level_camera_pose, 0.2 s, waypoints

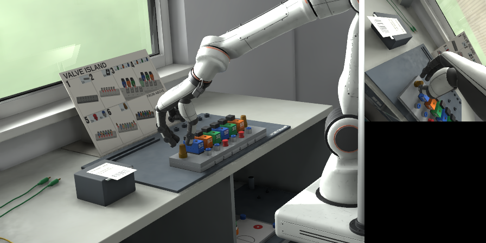R -46 561 1664, 9 98 19, -92 0 39, 23, tips 22 44 177, 34 89 178, 9 89 178, -14 57 94, -30 56 85. Base. Camera 656, -2 29 96, 100 8 0
R488640666509598519408500539023t500500500i500500500m500500500r500500500l500500500 B500500500

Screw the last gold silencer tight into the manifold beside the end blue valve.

R489641666507598518403503525023t500500499 B500499500
